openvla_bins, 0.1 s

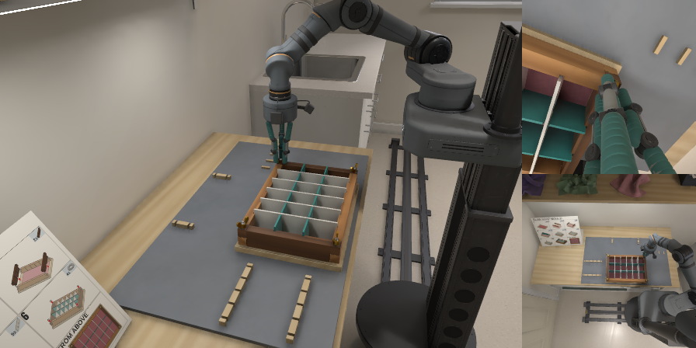R 62 -51 1226, 4 86 51, -75 -32 59, 17. Base. Camera 671, -3 -86 -50

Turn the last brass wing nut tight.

128 128 128 129 166 150 18 128 128 128
